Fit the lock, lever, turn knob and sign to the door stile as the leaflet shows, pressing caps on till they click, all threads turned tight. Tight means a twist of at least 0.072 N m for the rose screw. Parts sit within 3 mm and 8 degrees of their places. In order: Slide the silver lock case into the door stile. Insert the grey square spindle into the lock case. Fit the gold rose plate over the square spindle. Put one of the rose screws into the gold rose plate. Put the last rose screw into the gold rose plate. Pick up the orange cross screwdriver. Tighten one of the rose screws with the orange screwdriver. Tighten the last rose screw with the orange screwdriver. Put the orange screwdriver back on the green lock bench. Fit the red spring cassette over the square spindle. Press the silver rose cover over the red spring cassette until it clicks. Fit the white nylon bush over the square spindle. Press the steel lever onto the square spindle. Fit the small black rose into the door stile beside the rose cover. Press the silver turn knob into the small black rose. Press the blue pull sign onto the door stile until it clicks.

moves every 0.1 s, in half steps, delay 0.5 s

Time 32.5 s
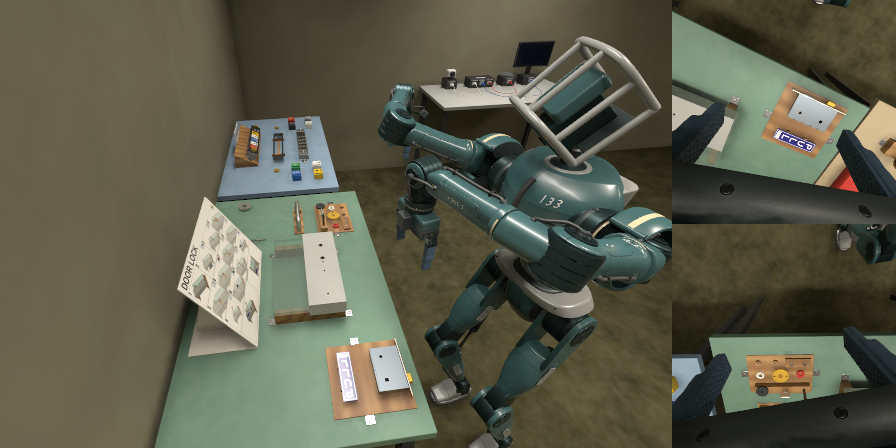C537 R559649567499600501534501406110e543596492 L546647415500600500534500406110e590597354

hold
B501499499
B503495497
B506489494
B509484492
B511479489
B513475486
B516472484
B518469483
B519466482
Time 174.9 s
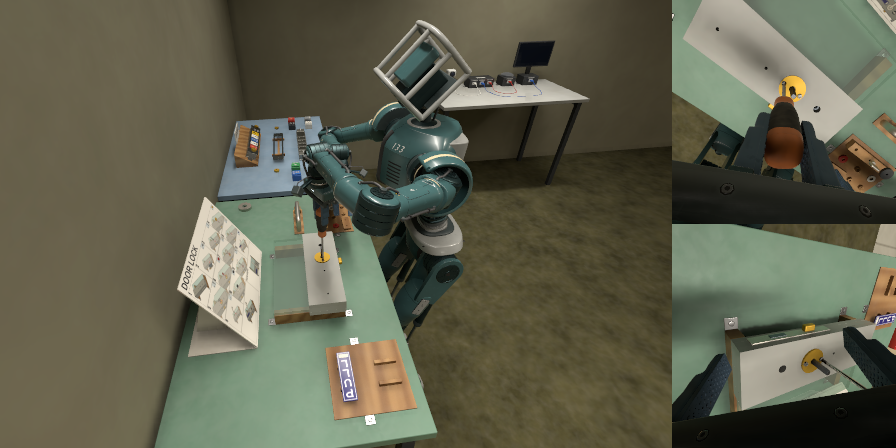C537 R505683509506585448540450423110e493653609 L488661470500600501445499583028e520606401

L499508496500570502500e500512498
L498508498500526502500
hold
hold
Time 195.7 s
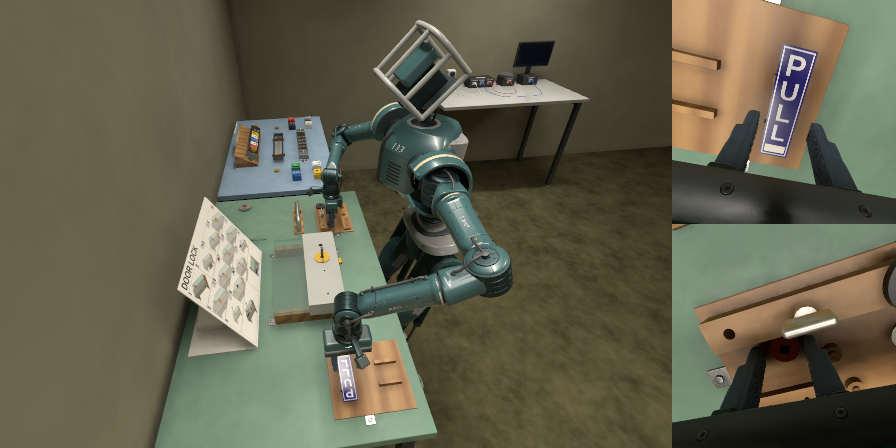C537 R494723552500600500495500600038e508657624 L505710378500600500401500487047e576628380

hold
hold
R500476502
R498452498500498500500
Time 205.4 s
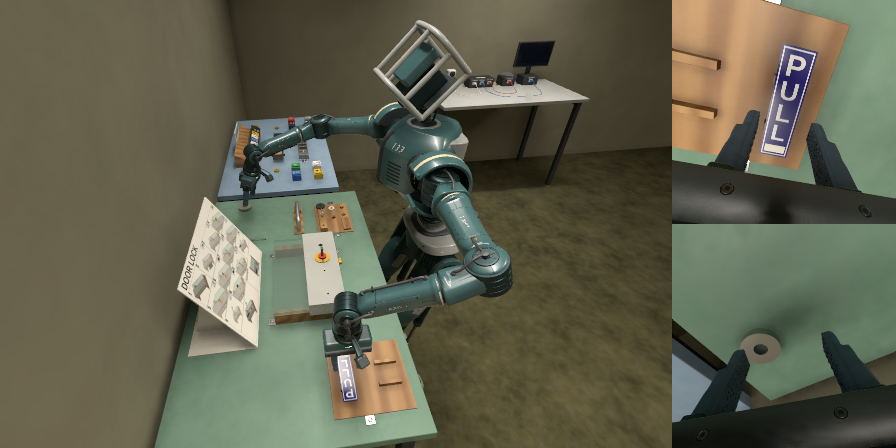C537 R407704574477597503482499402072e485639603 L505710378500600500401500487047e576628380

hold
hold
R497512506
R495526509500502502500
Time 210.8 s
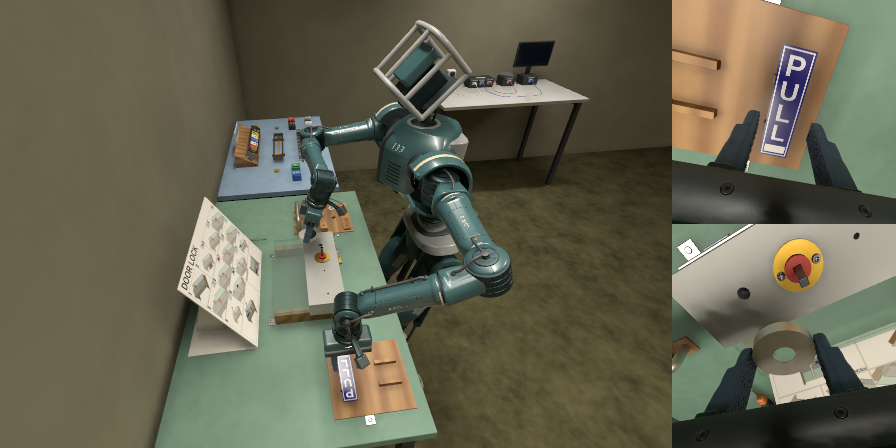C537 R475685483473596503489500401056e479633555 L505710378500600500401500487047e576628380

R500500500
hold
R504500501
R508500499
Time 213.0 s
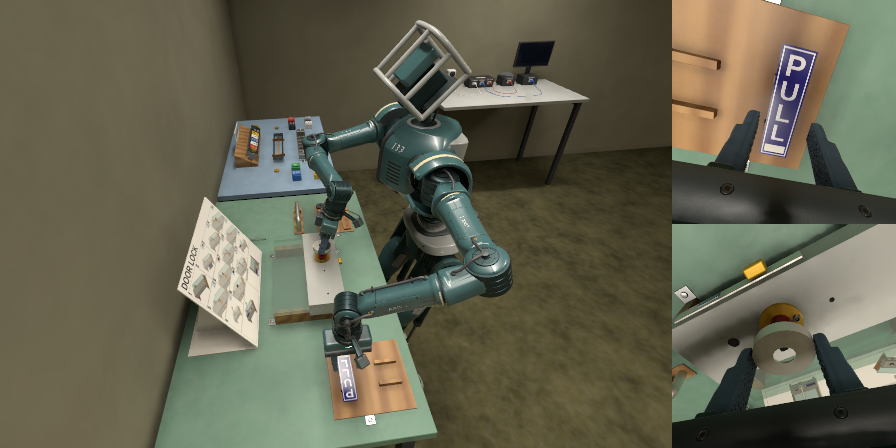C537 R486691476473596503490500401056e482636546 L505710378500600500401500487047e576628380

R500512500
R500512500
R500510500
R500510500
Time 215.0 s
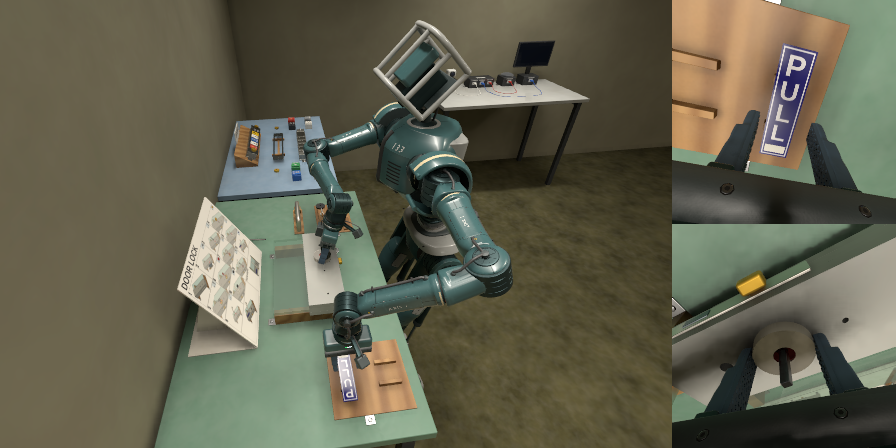C537 R486701476473596503490500401056e483640546 L505710378500600500401500487047e576628380

R500510500
R500514500
R500518500
R500524500
R500526500
R500530500
R500530500
R498502500500500500500
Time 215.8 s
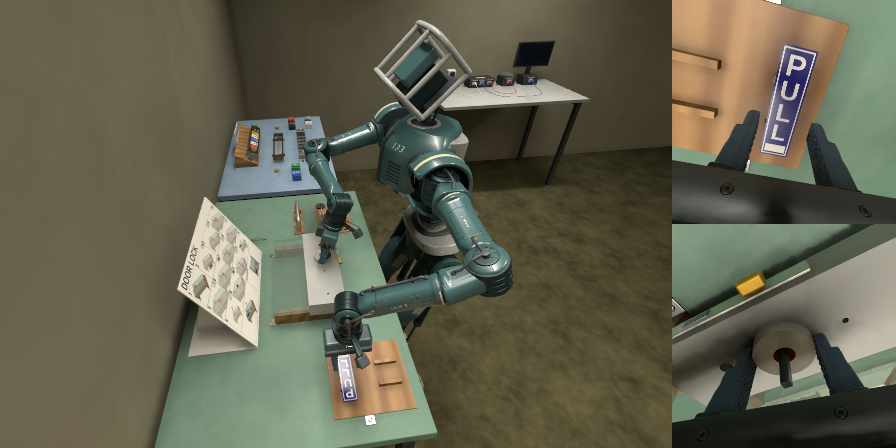C537 R486701476472596503489500401056e483640546 L506710379500600500401500487047e576628380

R498502500498500498500
hold
hold
hold
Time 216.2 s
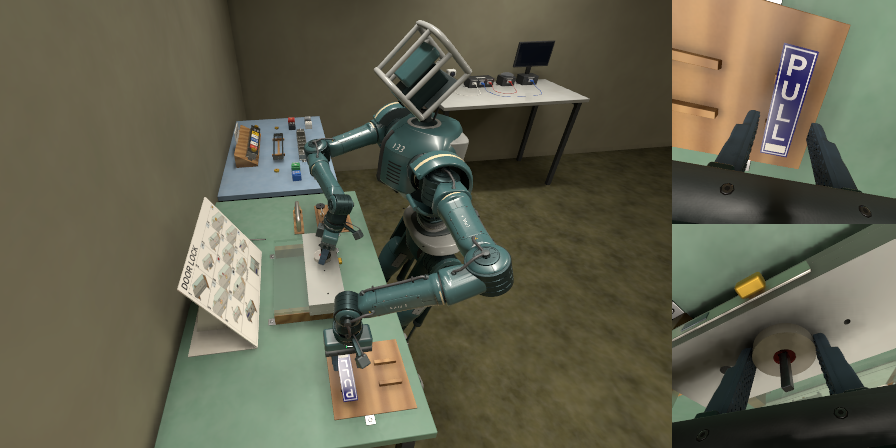C537 R486702476472596503489500401056e483641545 L506710379500600500401500487047e576628380

hold
R500498498500498498500
R500496498
hold
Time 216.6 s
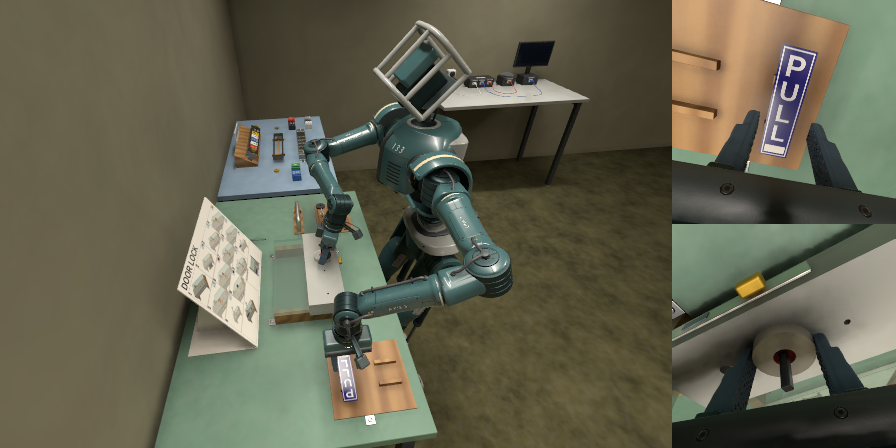C537 R486702476473596503489500401056e483641546 L505710378500600500401500487047e576628380

hold
R500500500500500500500
hold
hold
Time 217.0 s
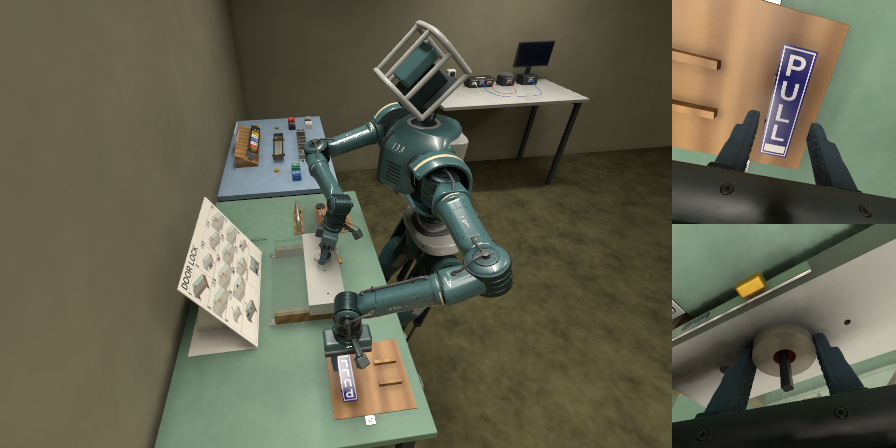C537 R486702476473596504489501401056e483640545 L505710378500600500401500487047e576628380

hold
R500500500500500500516
hold
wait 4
R500474500
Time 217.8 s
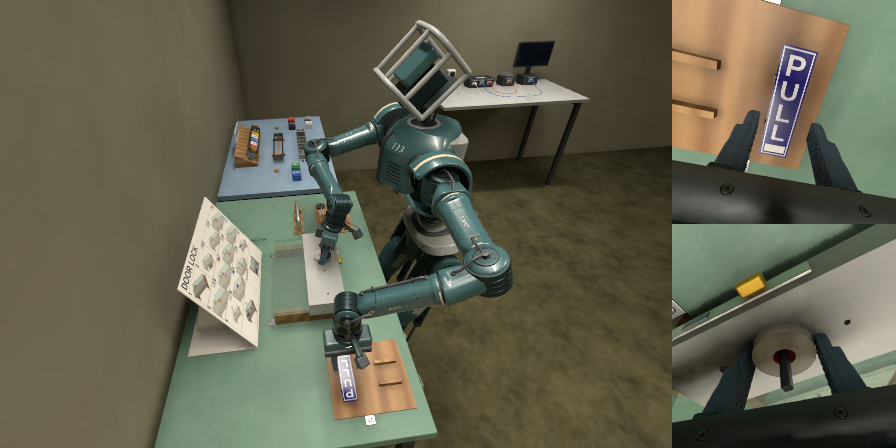C537 R486702476473596504489501401063e483640546 L505710378500600500401500487047e576628380

R499446504
R499432524498500500500
R501436551499500496464
R500464579499502494500
R499494597499504494500
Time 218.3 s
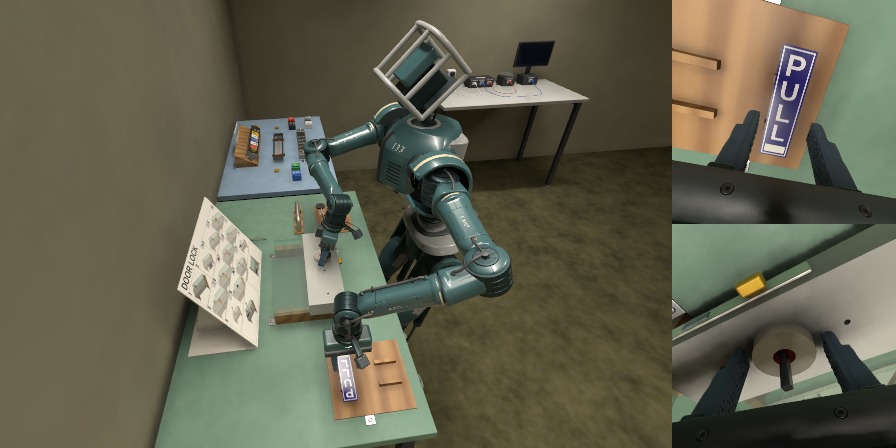C537 R486701476473596504489501401072e483640546 L505710378500600500401500487047e576628380

R502514605499504492500
R502520605501502492500
R503522603501502492500
R503522603499504492500
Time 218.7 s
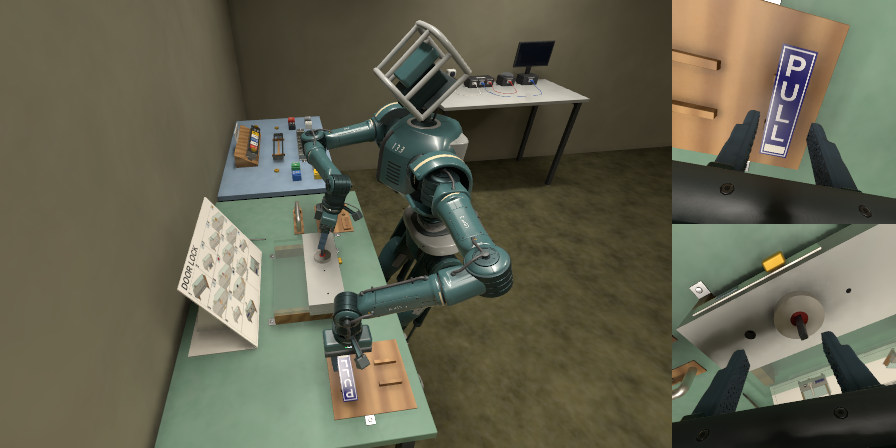C537 R486687483475597502489499401067e480634551 L505710378500600500401500487047e576628380

R502522605499504492500
R501522603501504492500
R501522603501504492500
R501522603499502492500
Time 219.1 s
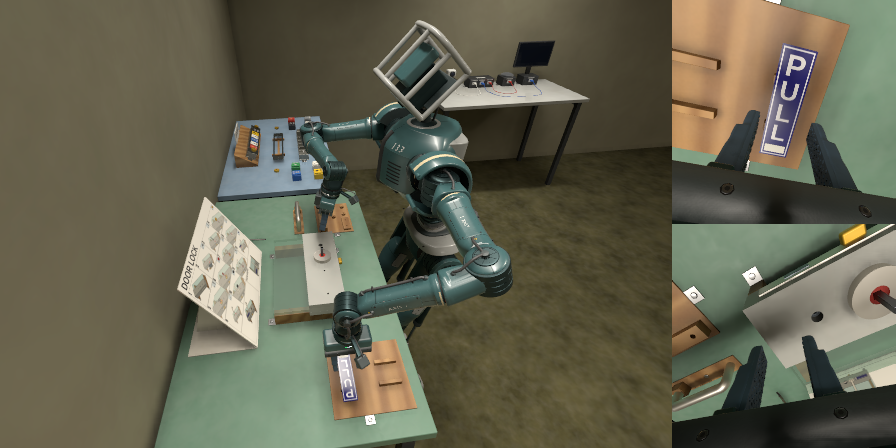C537 R486690506480598502487499401036e478635574 L505710378500600500401500487047e576628380

R502520605499502492500
R503520603501504492500
R503522603501504492500
R503520603499502492500
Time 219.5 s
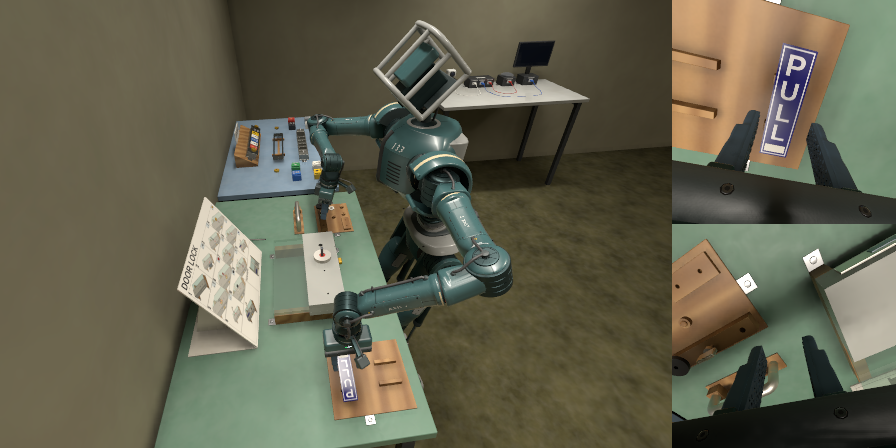C537 R487695529486599501484499401036e483637599 L505710378500600500401500487047e576628380

R505520603499502492500
R509522600501504492500
R520526581501504494500
R527532558501502496500
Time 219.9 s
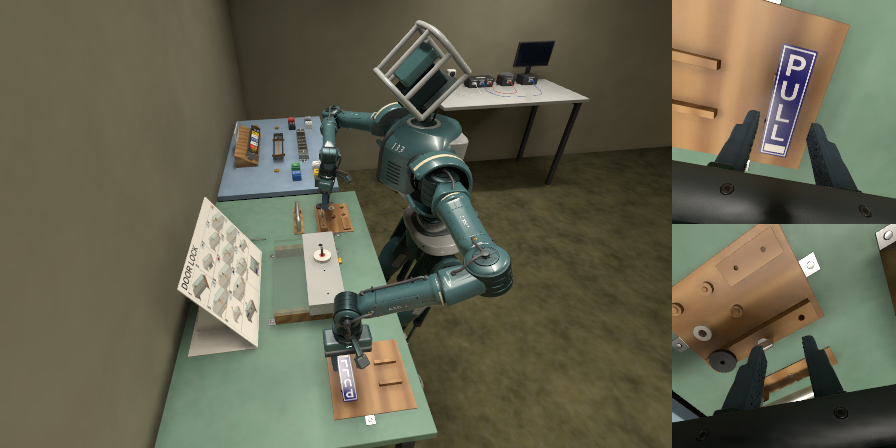C537 R488699552493600501481499402036e497636622 L505710378500600500401500487047e576628380

R518536531500500498500
R505534509
R500520500
hold
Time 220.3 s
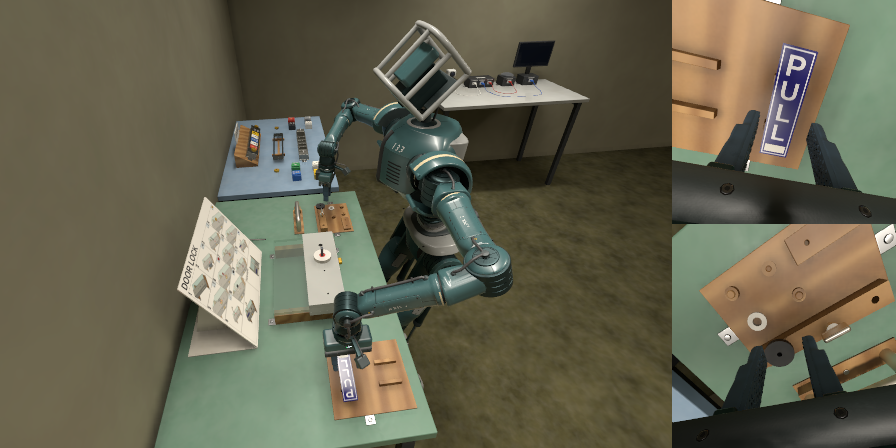C537 R490704574498600500479499402036e518633639 L505710379500600500401500487047e576628380

R500500500
hold
R498502500
R498514500
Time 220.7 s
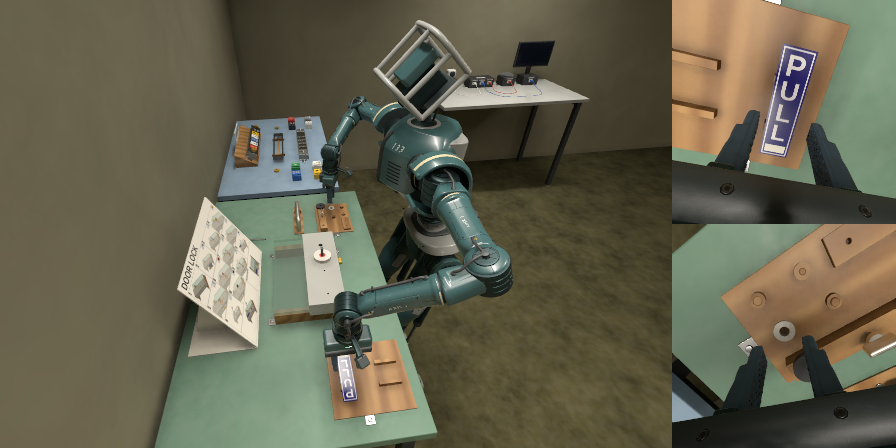C537 R494711579500600500479500402036e526633643 L505710378500600500401500487047e576628380

R500528498
R500538498
R500540498
R500534498
R500522500
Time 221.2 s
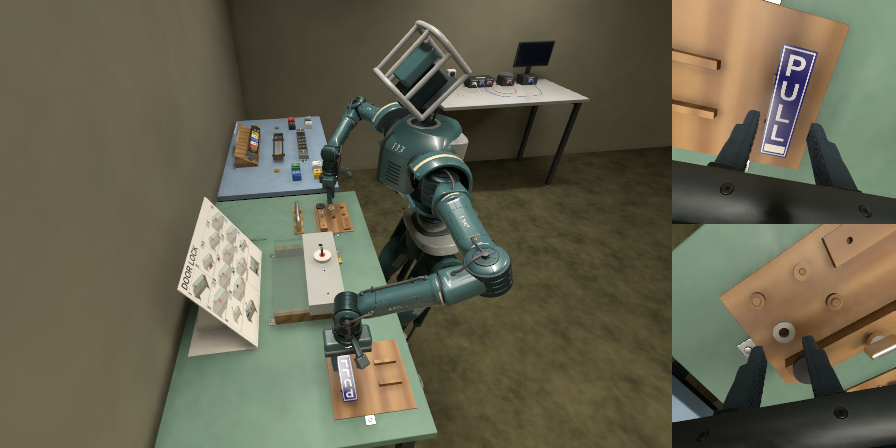C537 R493711579500600500479500402036e526633642 L505710378500600500401500487047e576628380

R500512500
hold
hold
R500500500498500500464
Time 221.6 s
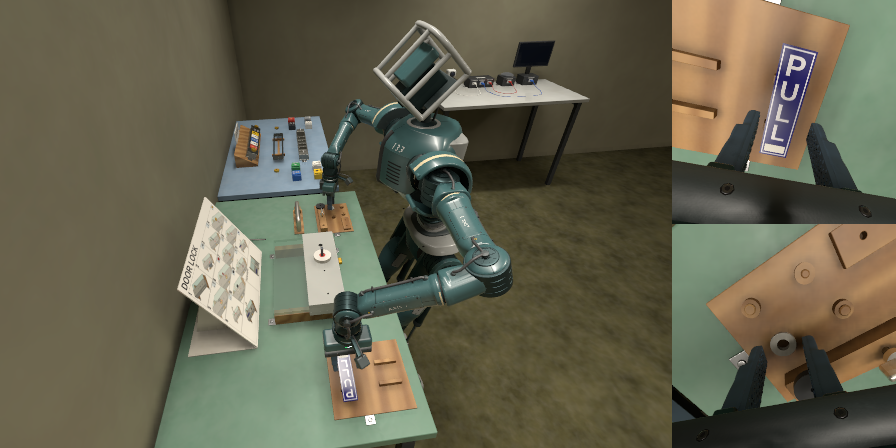C537 R493720579500600500479500402036e524636641 L505710378500600500401500487047e576628380

hold
hold
hold
hold
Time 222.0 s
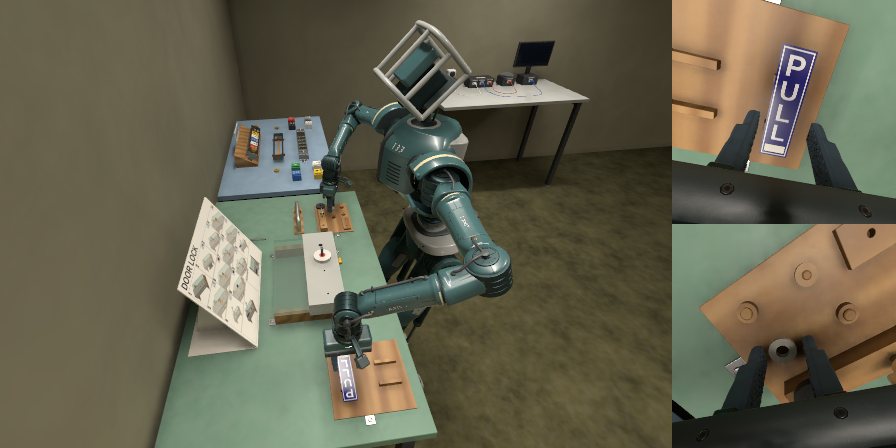C537 R493722579500600500479500402036e523637641 L505710378500600500401500487047e576628380

hold
R500476500
R498452498502502500500
R488438486502506500500
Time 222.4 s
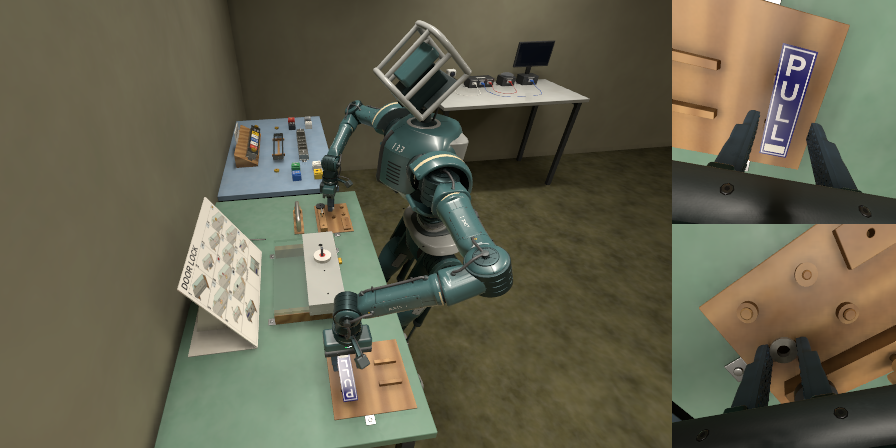C537 R493722579500600499479499402025e523637641 L505710378500600500401500487047e576628380

R476436467500514498500
R478450437500524498500e437498470
R485468413500530500500
R492474404500534500500
R495474402498534500500
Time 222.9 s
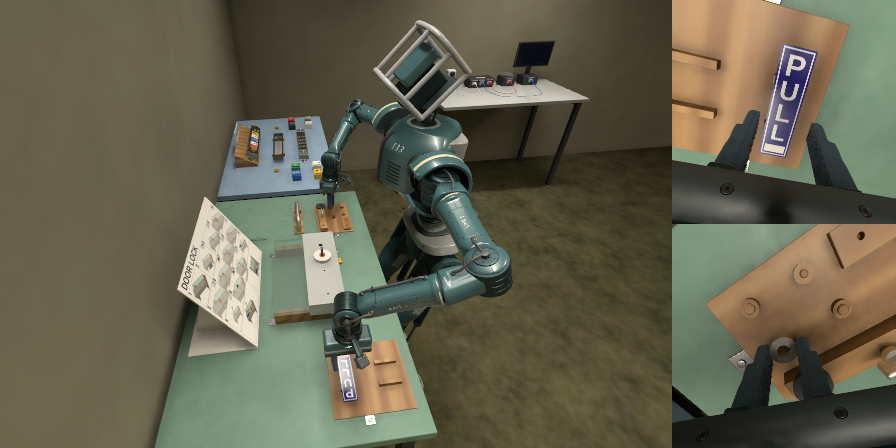C537 R493717579500600499478499402025e524636642 L505710379500600500401500487047e576628380

R497476403498534500500
R498476405500536500500
R499476403500536500500
R497476403498534500500
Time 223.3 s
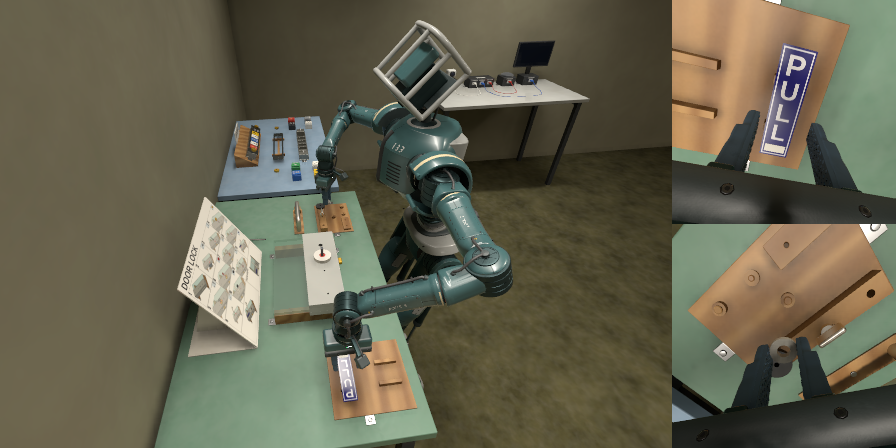C537 R489707569500600500466500406025e512636635 L505710379500600500401500487047e576628380

R497474403498536500500e448500406
R498474405498536500500e456494403
R499474403500534500500
R497476403500534500500
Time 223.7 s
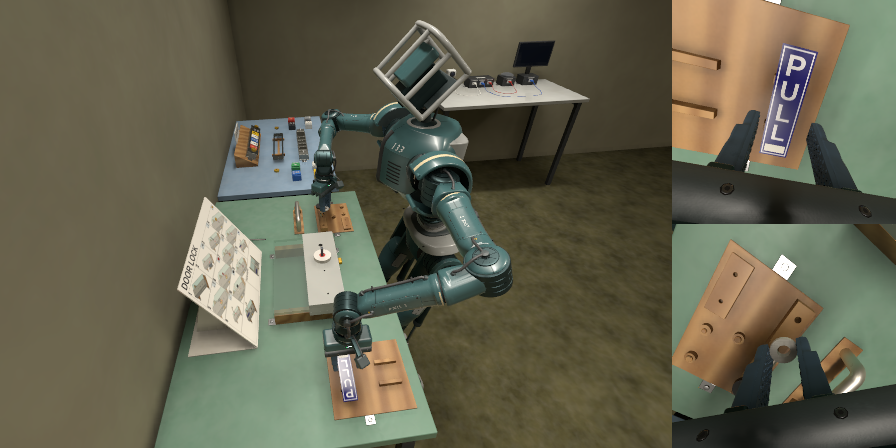C537 R488701547500600500443500418025e495639618 L505710379500600500401500487047e576628380

R497476403498536500500
R497474403498536502500
R498476405500534502500
R498476405500534500500
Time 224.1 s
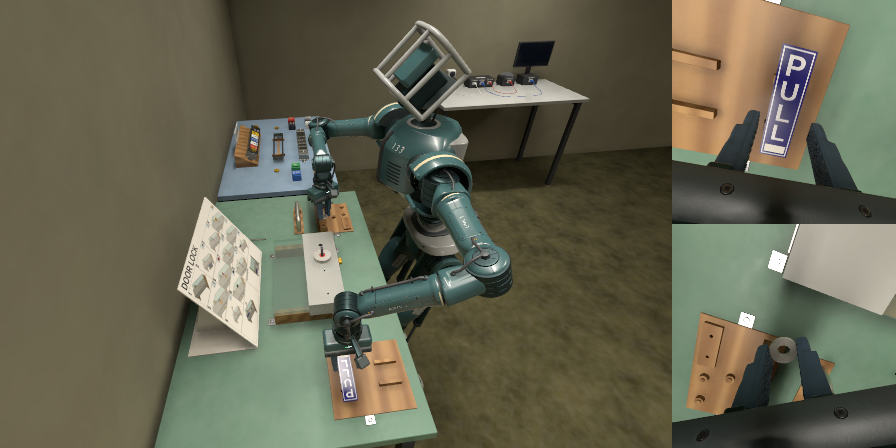C537 R487695523500600500421500439025e483640598 L505710378500600500401500487047e576628380

R497480413498530500500
R498488425498526500500
R498504451498518500500
R499516476500508500500
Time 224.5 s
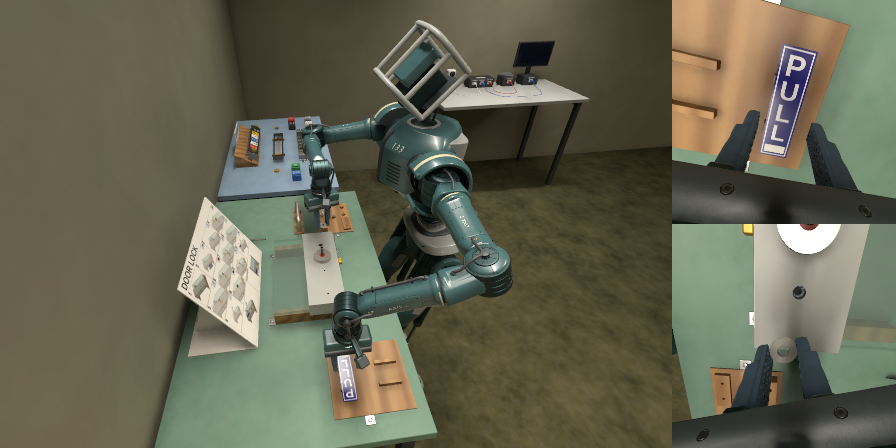C537 R486690505500600500409500459025e478639576 L505710378500600500401500487047e576628380

R499514494
R500506500
R500502500498500502500
hold
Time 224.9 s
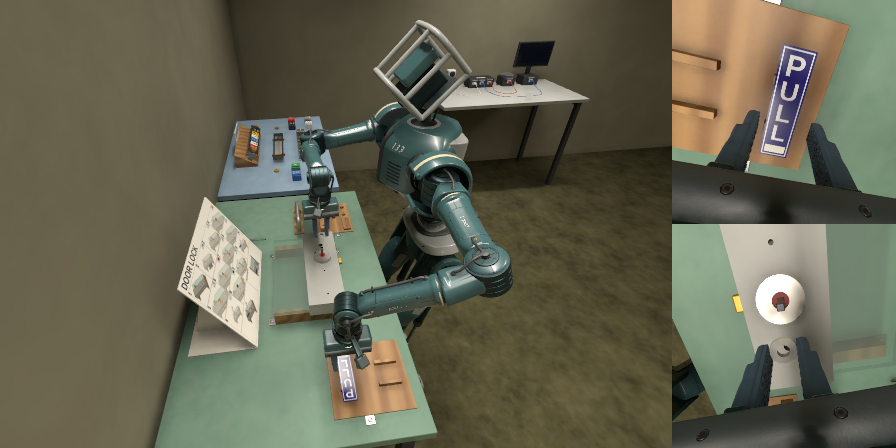C537 R485686483500600500401500484025e479637556 L505710378500600500401500487047e576628380

R500500500500500500500
hold
R501500496
R501500492
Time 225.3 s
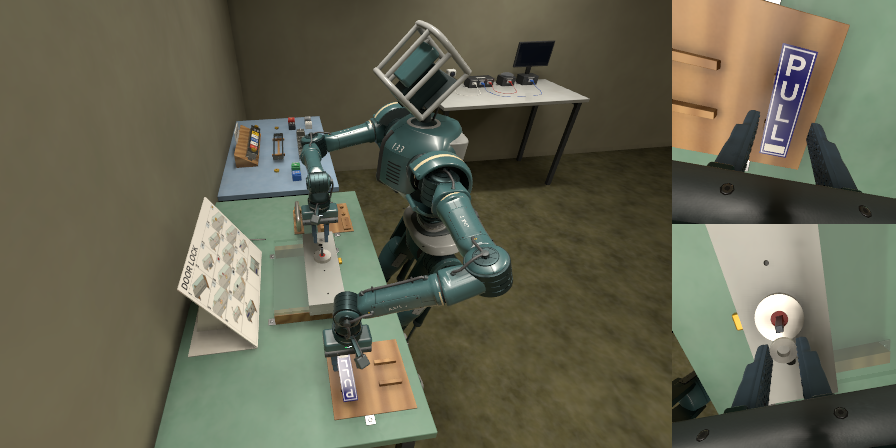C537 R485688480500600500401500488025e480638554 L505710378500600500401500487047e576628380

R501500490
R502500488
R501502490
R501504492
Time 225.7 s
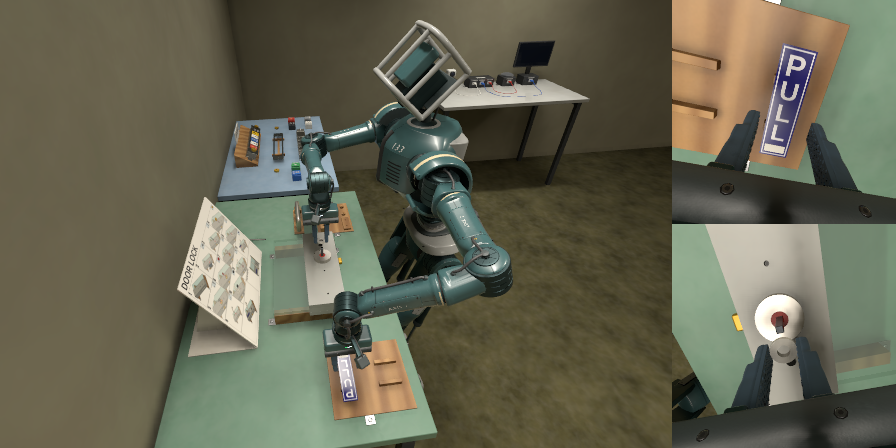C537 R485688480499600500401499488025e480638554 L505710378500600500401500487047e576628380

R501506492
R501506494
R500508498
R500510500
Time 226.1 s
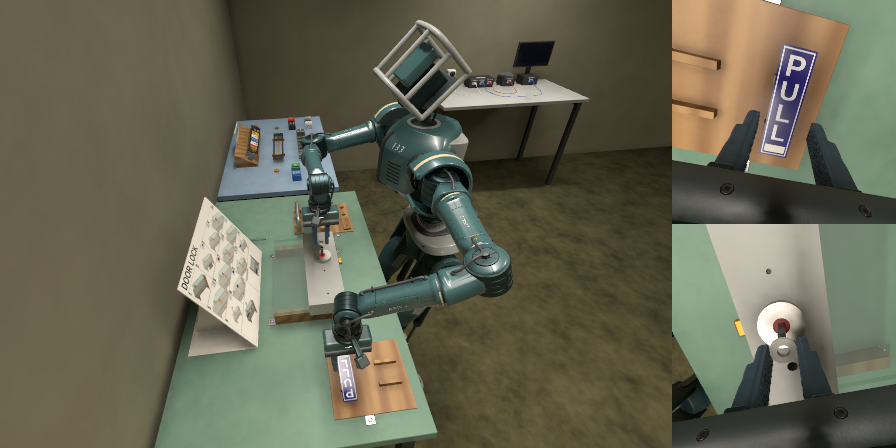C537 R485688477499600500401499488025e480638552 L505710378500600500401500487047e576628380

R500512500
R500512500
R500512500
R500510500
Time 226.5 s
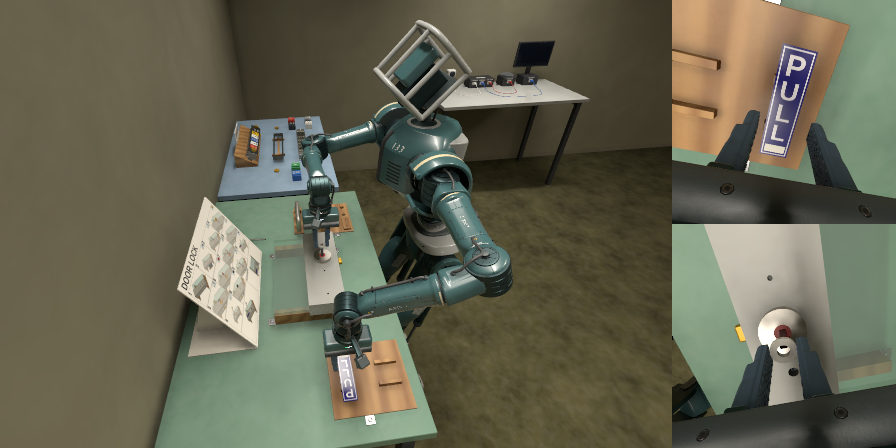C537 R486689476499600500401499488025e481638550 L505710378500600500401500487047e576628380

R500510500
R500512500
R500512500
R500510500
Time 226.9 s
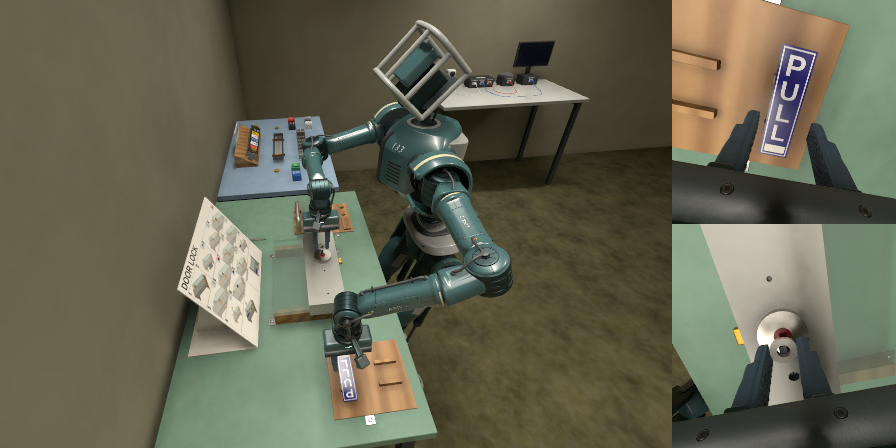C537 R486692476499600500401499488025e481639550 L505710378500600500401500487047e576628380

R500510500
R500512500
R500512500
R502510500
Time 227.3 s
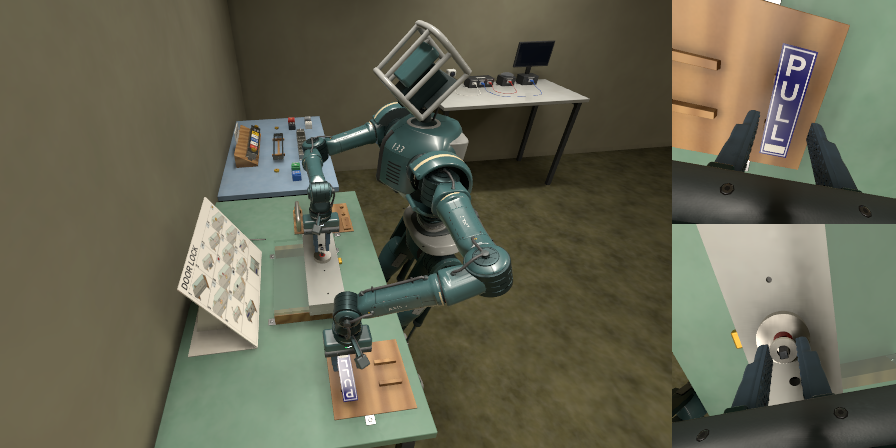C537 R486694476499600500401499488025e481641550 L505710378500600500401500487047e576628380

R502510500
R500510500
R500512500
R500510500
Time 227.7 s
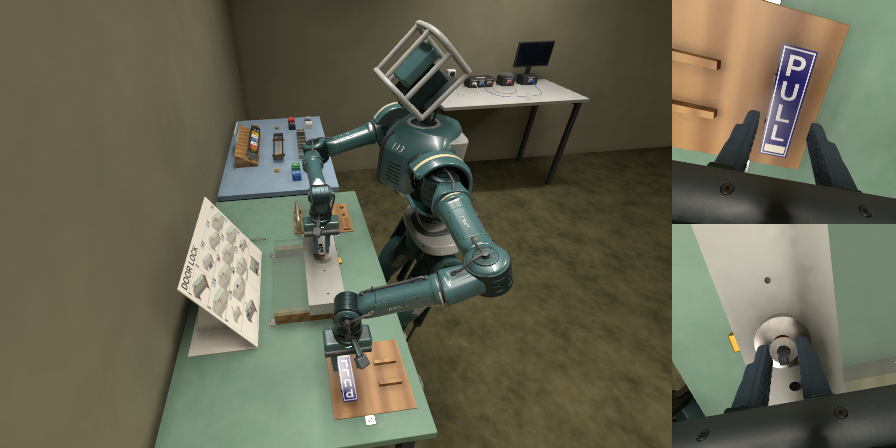C537 R486697476499600500401499488025e481642550 L505710378500600500401500487047e576628380

R500500500
hold
hold
hold
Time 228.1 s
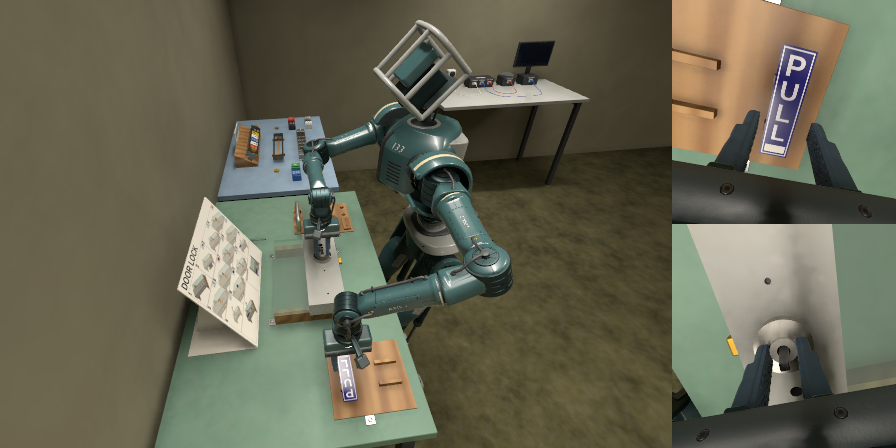C537 R486699476499600500401499488025e482643550 L505710378500600500401500487047e576628380

hold
hold
R500500500500500500511
hold
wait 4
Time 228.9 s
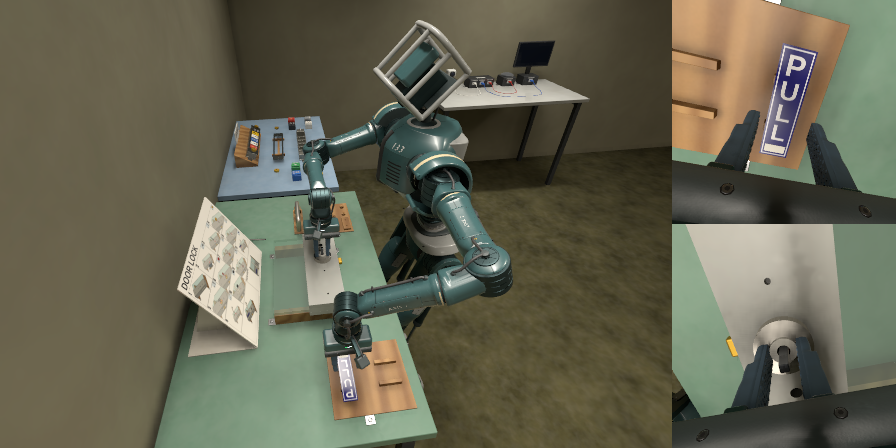C537 R486699476499600500401499488025e482643550 L505710378500600500401500487047e576628380

R500498500
R500494500
R500490500
R500492500
R500496500
hold
R500500500500500500478
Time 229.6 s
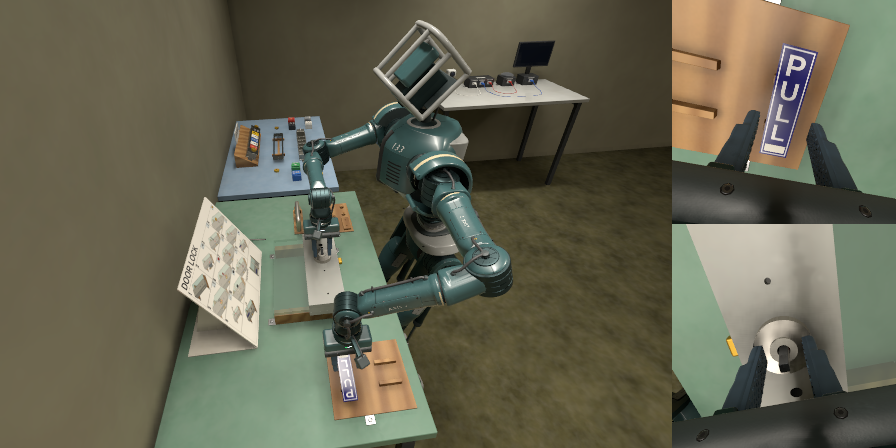C537 R486699476499600500401499488036e482643550 L505710378500600500401500487047e576628380

hold
hold
hold
hold
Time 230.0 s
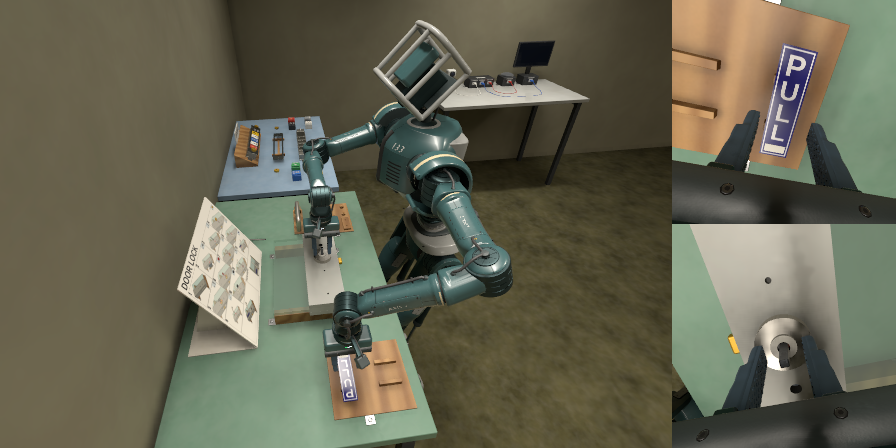C537 R486698476499600500401499488036e482642550 L505710378500600500401500487047e576628380

hold
R500502500
R500506500
R500510500
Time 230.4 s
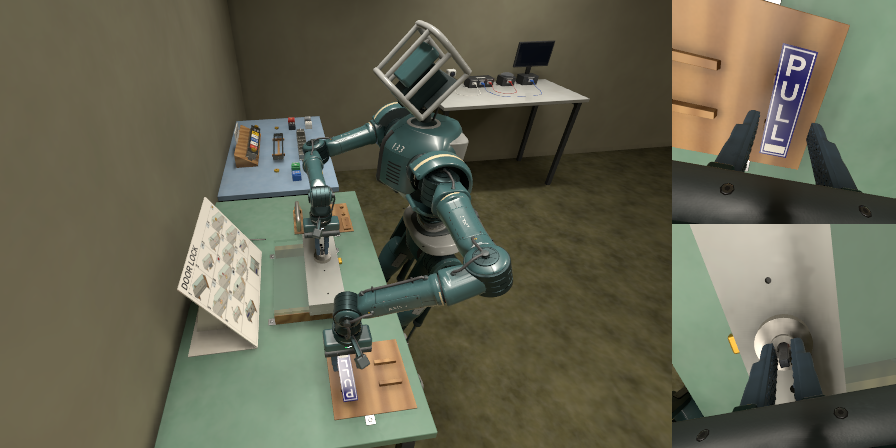C537 R486698476499600500401499488014e482642550 L505710378500600500401500487047e576628380

R500512500
R500518500
R500522500500500500500
R500526500
R500530500
R498502500
